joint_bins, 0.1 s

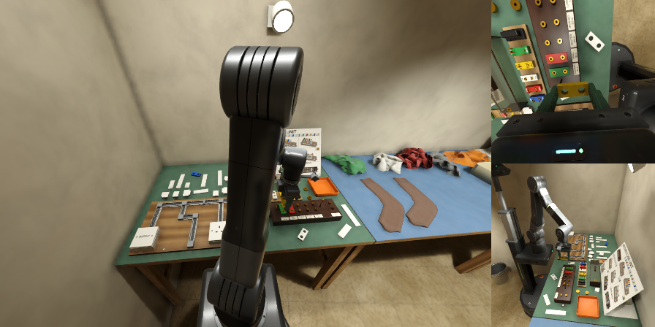R joints 24 23 108 1 50 66, 362 -207 150, 0 1 -100, -100 2 0, 57. Torso joints 469. Base. Camera -83 -7 704, 79 -6 -61, -7 -100 0

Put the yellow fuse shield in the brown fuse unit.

135 138 118 127 128 120 119 128 128 128 128
